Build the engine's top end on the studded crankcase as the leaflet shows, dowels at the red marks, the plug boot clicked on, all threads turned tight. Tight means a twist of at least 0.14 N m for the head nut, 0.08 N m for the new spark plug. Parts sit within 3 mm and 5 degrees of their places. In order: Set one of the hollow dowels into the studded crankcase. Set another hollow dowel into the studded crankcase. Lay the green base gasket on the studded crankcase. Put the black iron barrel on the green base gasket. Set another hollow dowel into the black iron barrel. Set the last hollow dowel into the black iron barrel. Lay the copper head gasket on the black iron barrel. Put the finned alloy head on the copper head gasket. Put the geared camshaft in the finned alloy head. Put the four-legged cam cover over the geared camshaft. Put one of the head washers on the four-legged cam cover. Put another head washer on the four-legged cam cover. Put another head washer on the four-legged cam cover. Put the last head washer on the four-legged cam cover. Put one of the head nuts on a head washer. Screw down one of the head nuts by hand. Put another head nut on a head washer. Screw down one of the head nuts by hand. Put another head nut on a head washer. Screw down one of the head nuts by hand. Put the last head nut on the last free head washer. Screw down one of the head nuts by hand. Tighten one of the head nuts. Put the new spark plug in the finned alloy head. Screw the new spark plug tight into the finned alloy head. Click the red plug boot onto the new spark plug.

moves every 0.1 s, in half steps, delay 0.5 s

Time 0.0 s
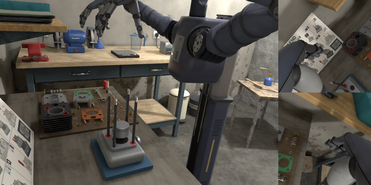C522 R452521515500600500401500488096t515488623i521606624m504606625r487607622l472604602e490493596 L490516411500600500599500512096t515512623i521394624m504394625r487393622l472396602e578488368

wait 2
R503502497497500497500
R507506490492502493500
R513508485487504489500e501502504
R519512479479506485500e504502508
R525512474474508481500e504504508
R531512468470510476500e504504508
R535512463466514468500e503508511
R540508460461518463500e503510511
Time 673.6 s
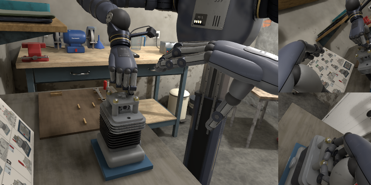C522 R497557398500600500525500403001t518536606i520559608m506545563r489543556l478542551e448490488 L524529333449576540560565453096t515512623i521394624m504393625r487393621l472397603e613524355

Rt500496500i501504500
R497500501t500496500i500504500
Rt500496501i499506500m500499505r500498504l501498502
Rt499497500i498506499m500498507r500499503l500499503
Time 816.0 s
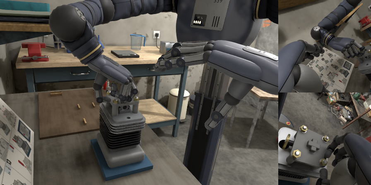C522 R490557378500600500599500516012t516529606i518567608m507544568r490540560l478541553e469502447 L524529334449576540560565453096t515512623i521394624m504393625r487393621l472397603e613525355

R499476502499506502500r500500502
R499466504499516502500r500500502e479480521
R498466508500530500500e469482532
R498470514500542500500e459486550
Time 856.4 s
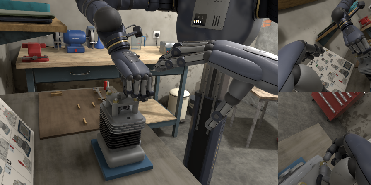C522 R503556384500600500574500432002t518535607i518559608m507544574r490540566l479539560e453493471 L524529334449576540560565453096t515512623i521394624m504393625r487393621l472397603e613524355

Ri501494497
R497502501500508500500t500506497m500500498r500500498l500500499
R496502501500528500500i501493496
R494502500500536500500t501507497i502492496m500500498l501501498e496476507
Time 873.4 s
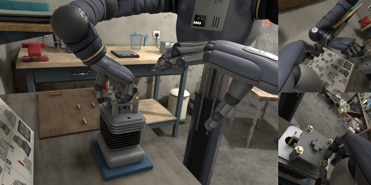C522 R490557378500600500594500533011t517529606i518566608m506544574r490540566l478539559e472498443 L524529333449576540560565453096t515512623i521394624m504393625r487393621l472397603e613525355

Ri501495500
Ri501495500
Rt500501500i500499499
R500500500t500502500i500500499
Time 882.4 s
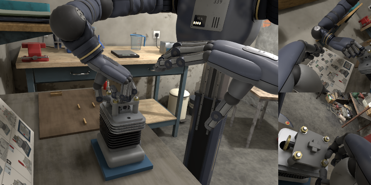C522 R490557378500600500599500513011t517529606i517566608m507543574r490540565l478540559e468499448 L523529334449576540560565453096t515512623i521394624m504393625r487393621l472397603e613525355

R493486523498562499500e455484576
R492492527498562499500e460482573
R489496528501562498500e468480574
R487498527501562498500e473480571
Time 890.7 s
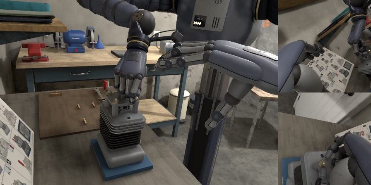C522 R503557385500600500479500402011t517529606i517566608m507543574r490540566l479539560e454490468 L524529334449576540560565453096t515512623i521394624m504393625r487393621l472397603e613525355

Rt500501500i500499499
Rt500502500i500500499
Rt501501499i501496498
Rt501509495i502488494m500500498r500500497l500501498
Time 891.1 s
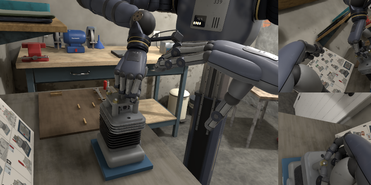C522 R503557385500600500479500402003t517533606i518560608m507543574r490540566l479539560e454490468 L524529334449576540560565453096t515512623i521394624m504393625r487393621l472397603e613525355

Rt502516490i504482489m500500497l501500497
R499500502500504500500t502518489i504480487m500500497r500500497l501500497
R499500504500522500500t502519489m500500497r500500497l501501497
R496500505500540500500t502518489m500500497r500500497l501500497
R496500505500530500500i503481487m500500497r500500497l500500498
R497500503500512500500t503516490i503482488m500500497r500500497l500500498
Rt503515491m500500497l500500498
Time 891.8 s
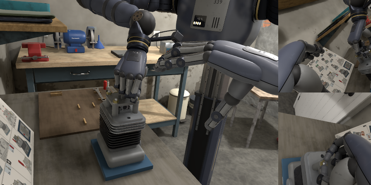C522 R503557385500600500479500402001t518535606i518558608m507544572r490540564l479539558e454490468 L524529333449576540560565453096t515512623i521394624m504393625r487393621l472397603e613525355

Ri503483489m500500497r500501497l500501498
R497502503500504500500t503514492i503484490m500500497l500501498
R496502505500514500500m500501498
R496502505500524500500t503513492m500501498r499501499l500501499
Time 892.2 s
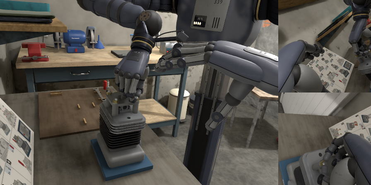C522 R503557385500600500461500408001t516535606i519559609m507544568r490540561l479539555e456492465 L524529333449576540560565453096t515512623i521394624m504393625r487393621l472397603e613525355

R496502505500518500500
Ri503485491r500501499l500501499
Rr500502499
hold
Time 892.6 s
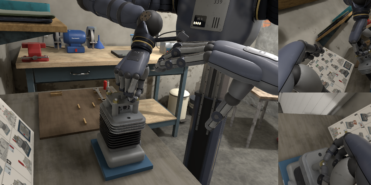C522 R503556385500600500459500409001t517535606i518559609m507544565r490541557l479540552e456492464 L524529333449576540560565453096t515512623i521394624m504393625r487393621l472397603e613525355

Rt501510494i501488493r500501500
Rt500504498i500496498r500499500
Rt500499500i501501500
Rt500498500i500502500r500499500
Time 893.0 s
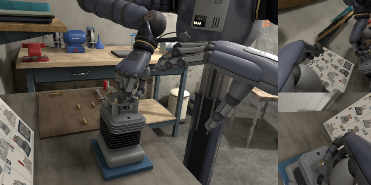C522 R502556385500600500449500414002t517535606i518558608m507545563r490542556l478541551e457493463 L524529333449576540560565453096t515512623i521394624m504393625r487393621l472397603e613525355

Rt500495502i500504500
Rt500494501i500504500
Rt500496500i499506500m500499505r500499502l501498502
Ri499504499m500498507r500499506l501498505
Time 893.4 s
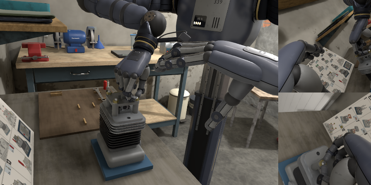C522 R502556385500600500449500414002t517535606i518558608m507545563r490543556l478542551e457493463 L524529333449576540560565453096t515512623i521394624m504393625r487393621l472397603e613525355

Rm500498507r500499505l500499504
Rm500500506l500499506
Ri500499500m500501504r500500502
R503500499m500501503r500500502l501500504
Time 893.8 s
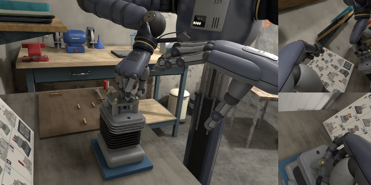C522 R502557386500600500449500414008t517530607i518562608m507545563r490542556l478542551e457493463 L523529334449576540560565453096t515512623i521394624m504393625r487393621l472397603e613525355

R505500497r500500502e505492491
Rr500500502e504494493
Rr500500502
R500500500r500500502
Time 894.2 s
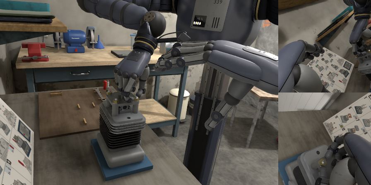C522 R502557386500600500449500414011t517529607i518566607m507542571r490541561l478540556e457493463 L524529334449576540560565453096t515512623i521394624m504393625r487393621l472397603e613525355

hold
R500500500500498500500
R500498500500482500500
R500498500500466500500
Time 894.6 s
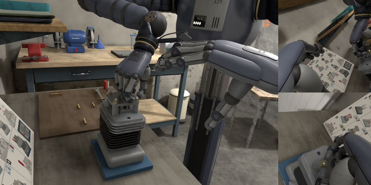C522 R503557385500600500449500414011t517529607i518565608m507543574r490541564l479539560e457492462 L524529334449576540560565453096t515512623i521394624m504393625r487393621l472397603e613525355

R500500500500460500500
R498500499500460500500t500504500i500496500
R498498499500476500500t500505500i500495500
R500498500500492500500
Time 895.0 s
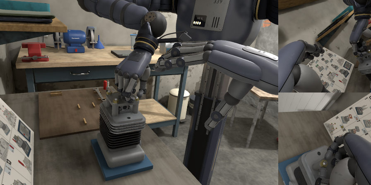C522 R503557385500600500451500413011t517529607i518565608m507543574r490541566l479540560e457493462 L524529334449576540560565453096t515512623i521394624m504393625r487393621l472397603e613525355

R502500501i501495500
Rt500501500i501495500
Rt500502500
Rt500499500i500499500
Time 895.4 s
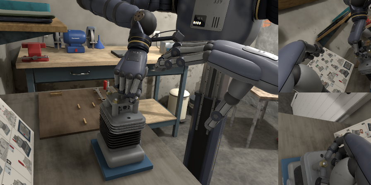C522 R503557385500600500475500403010t517529607i518565608m507543574r490541566l479540560e455491467 L523529334449576540560565453096t515512623i521394624m504393625r487393621l472397603e613525355

Rt501506496i501493496m500500499r500500499l500500499
Rt502513492i503486491m500500497r500500497l500500497
Rt502518489i504481487
R499500502500504500500i504482488m500500497r500500497
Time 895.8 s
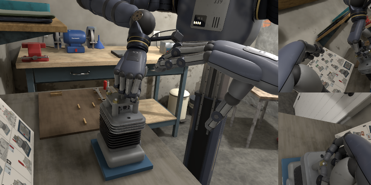C522 R503556385500600500479500402002t517534607i519558608m507543574r490541566l479540560e454491468 L524529333449576540560565453096t515512623i521394624m504393625r487393621l472397603e613525355

R499500504500522500500i504481488m500500497r500500497l501500498e506500487
R496500505500540500500t502517490m500500497l501501498
R496500505500532500500i504482488m500500497r500500497l501501498
Rt503515491i503483488m500500497l500500498
Rt503514492i503484489m500500497r500501497l500500498
Ri503484490m500500497l500500498
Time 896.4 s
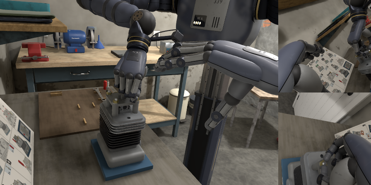C522 R503556385500600500475500403001t517535606i518558608m507544570r490540562l479540557e454491468 L524529333449576540560565453096t515512623i521394624m504393625r487393621l472397603e613525355

R497502503500504500500t503513493i503485490r499501498l500501498
R497502503500512500500t503512493m500501498r499501498
R496502505500520500500i503485491l500501499
R496502505500516500500r500501499l500501499
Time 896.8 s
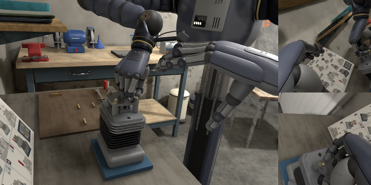C522 R503556385500600500459500409001t516535606i519558609m507544566r491540559l479540554e456492465 L524529333449576540560565453096t515512623i521394624m504393625r487393621l472397603e613525355

R497502503500508500500
hold
Ri503486491r500501500
Rt501509496i502489494
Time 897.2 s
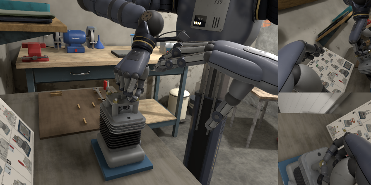C522 R502556385500600500454500411002t517535606i518558608m507544563r490542556l479541552e456492464 L524529333449576540560565453096t515512623i521394624m504393625r487393621l472397603e613525355

Rt501503498i501496498
Rt500499500i500501500r500499500
Rt500498500i500502500
Rt500496501i500504500
Rt500495501i499505500
Rt500496500i499507499m500499505r500499504l500498504
Ri499504500m500498507r500499503l500499503
Ri500502500m500499508r500499507l501498505
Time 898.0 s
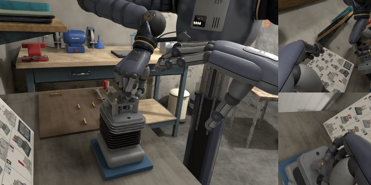C522 R502556385500600500450500414002t518534606i518558608m507545563r490543556l478542551e457493463 L524529333449576540560565453096t515512623i521394624m504393625r487393621l472397603e613525355

Rm499500506l500500503
Rl500500503
R503500499m500501502r500500502l500500502
R505500497r500500502
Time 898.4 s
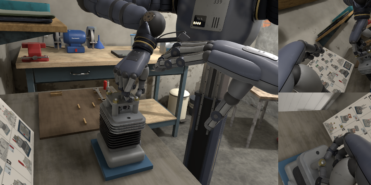C522 R502557386500600500449500414010t517529607i518564608m507544564r490542557l478541552e457493463 L523529334449576540560565453096t515512623i521394624m504393625r487393621l472397603e613525355

Rm500500501
Rl500500501
Rr500500501
hold
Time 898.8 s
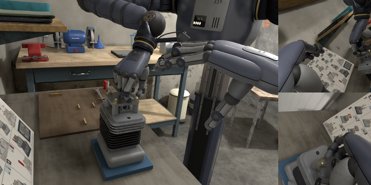C522 R502557386500600500449500414011t518528606i518566608m506543573r490541563l478540557e457493463 L523529334449576540560565453096t515512623i521394624m504393625r487393621l472397603e613525355

R502500501500498500500l501499501
R502500501502482501500
R500500500502466501500e487482521
R498498499500460500500
R500498500498462499500t500504500i500495500
R499500502498476499500t500505500
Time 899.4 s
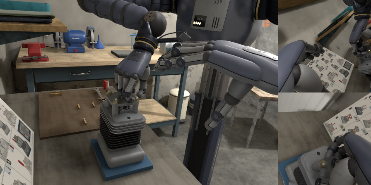C522 R503557385500600500450500414011t518528606i518566608m506543574r490540566l478540559e457493462 L524529334449576540560565453096t515512623i521394624m504393625r487393621l472397603e613525355

Ri501495500
Ri501494500
Rt500501500
Rt500501500i500499499
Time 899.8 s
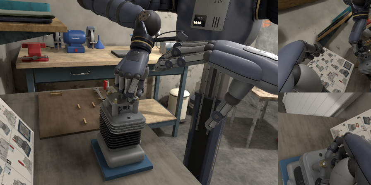C522 R503557385500600501468501405011t518528606i518566608m506543574r490540566l479539560e455491466 L524529333449576540560565453096t515512623i521394624m504393625r487393621l472397603e613525355

Rt500503500
Rt500502500
Rt501505496i502491496m500500499r500500499l500500499
Rt502512492i503484491m500500497r500500497l500500497
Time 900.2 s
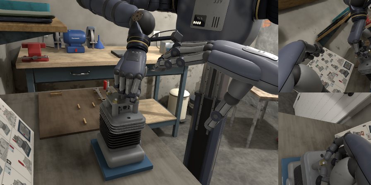C522 R503557385500600500479500402004t518533606i518560608m506543574r490540566l479539560e454490468 L523529334449576540560565453096t515512623i521394624m504393625r487393621l472397603e613525355

R500500500500504500500t502517489i504479487
R499500502500524500500t502518489m500500497r500500497l501500497
R498500506500540500500t502519489m500500497r500500497l501501497
R496500505500530500500t503518489i504481487m500500497
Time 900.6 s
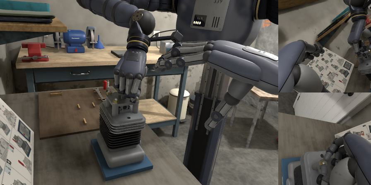C522 R503557385500600500478500402002t518535607i518560608m506543574r490540566l479539560e454490468 L523529334449576540560565453096t515512623i521394624m504393625r487393621l472397603e613525355

Rt503516490i503482488m500500497r500500497l500500498
Ri503483489m500500497r500500497l500500498
Rt503514492i503484490m500500497l500500498
R497502503502504501500t503513492i502485490m500500497r499501498l500501498
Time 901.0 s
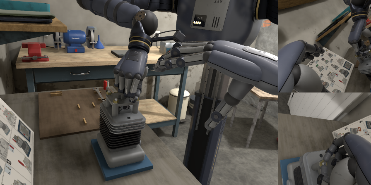C522 R503556385500600500471500404001t517535606i519558608m506543571r490540563l479539557e455491467 L523529333449576540560565453096t515512623i521394624m504393625r487393621l472397603e613525355

R497502503502514501500i502485491r499501498
R496502505500524500500i502486491m500501498l500501499e506500487
R496502505500518500500t503513493r500501499l500501499
hold
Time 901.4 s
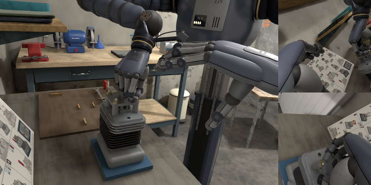C522 R503556385500600500459500409001t517535606i519558609m506543567r491540559l479540554e456492465 L524529333449576540560565453096t515512623i521394624m504393625r487393621l472397603e613525355

hold
Rt502510495i500488493r500501499
Rt501503498i500496498r500500499
Rt500499500i500501500r500499500
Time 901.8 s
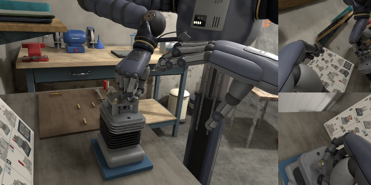C522 R502556385500600500450500414001t517535606i520558609m506544563r490541557l479541551e457492463 L524529333449576540560565453096t515512623i521394624m504393625r487393621l472397603e613525355

R499502504t500498500i501502500r500499501
Rt499496502i500504500
Rt500495500i501505500
Rt500495501i499507500m500499505r500500503l501498502
Rt500497499i498504499m500500506l500498505
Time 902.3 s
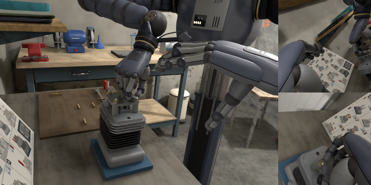C522 R502556385500600500449500414002t517535606i518558609m506544563r490542556l478541551e457492462 L524529333449576540560565453096t515512623i521394624m504393625r487393621l472397603e613525355

Rm500501507r500501505l500499504
Rm500500506r500499505l500499503
Ri499499500m500499505r500499505l500500502
R503500499
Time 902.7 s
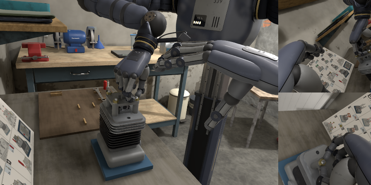C522 R502557386500600500448500414007t517531607i520562608m506544563r490541557l478541551e457492462 L523529334449576540560565453096t515512623i521394624m504393625r487393621l472397603e613525355

R505500497r500500502l500500502
hold
Rl501500502
hold
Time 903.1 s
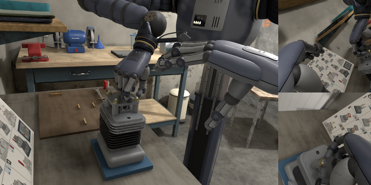C522 R502557386500600500448500414012t517528606i518566608m506544571r490541562l478539556e457492462 L523529334449576540560565453096t515512623i521394624m504393625r487393621l472397603e613525355

hold
R500490500l500500501
R500482500
R500480500
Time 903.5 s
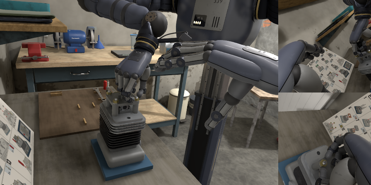C522 R503557385500600500448500414011t517528606i517566608m506543574r490540566l478539558e457492462 L524529334449576540560565453096t515512623i521394624m504393625r487393621l472397603e613525355

R500484500
hold
hold
hold
R500488500
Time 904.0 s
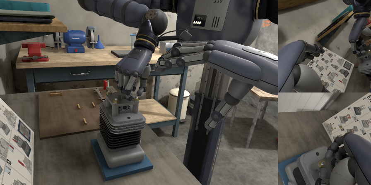C522 R503555385500600500449500414011t517528606i517566608m506543574r490540566l479539559e457492462 L524529334449576540560565453096t515512623i521394624m504393625r487393621l472397603e613525355

R500476500
R500474500
R501480503
R499490502
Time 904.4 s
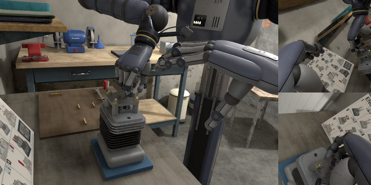C522 R503553385500600500449500414011t517528606i517566608m506543574r490540566l479539560e457491462 L524529334449576540560565453096t515512623i521394624m504393625r487393621l472397603e613525355

hold
hold
hold
Rt501499501i500501502
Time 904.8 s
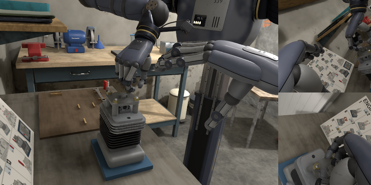C522 R503549385500600500448500414011t517528606i517566608m506543574r490540566l479539560e457489462 L524529334449576540560565453096t515512623i521394624m504393625r487393621l472397603e613525355

Rt501493509i498509511
Rt501479517i497524517
Rt500471516i498532513
Rt499471508i500525505
